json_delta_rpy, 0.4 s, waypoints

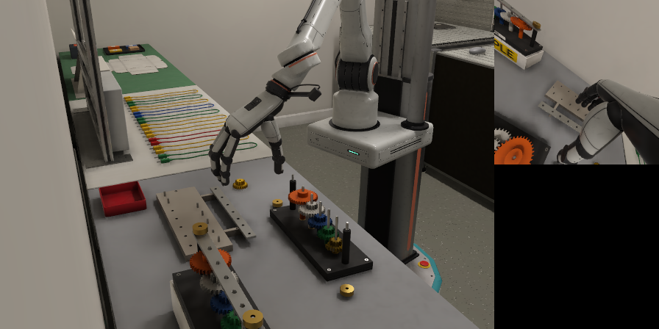R 663 186 935, 1 0 -100, 95 -31 1, 121, tips 21 -4 177, 30 137 178, 6 139 177, -18 136 172, -40 139 150. Base. Camera 1369 1073 1452, -56 -72 -40, -78 63 -3

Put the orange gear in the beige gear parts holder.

{"arm": {"position": {"x": -27.1, "y": 38.5, "z": 19.5}, "rotation": {"roll": -0.1, "pitch": 0.0, "yaw": 0.0}, "grip": 0.78, "thumb": {"thumb_x": 0.0, "thumb_y": 8.1, "thumb_z": -0.5}, "index": {"index_x": -0.1, "index_y": -7.3, "index_z": -0.3}, "middle": {"middle_x": 0.0, "middle_y": -8.5, "middle_z": 0.3}, "ring": {"ring_x": 0.0, "ring_y": -7.5, "ring_z": 0.0}, "little": {"little_x": -0.1, "little_y": -6.9, "little_z": 3.3}}, "base": {"forward": -0.1, "left": -0.1, "turn_left": 0.0}}
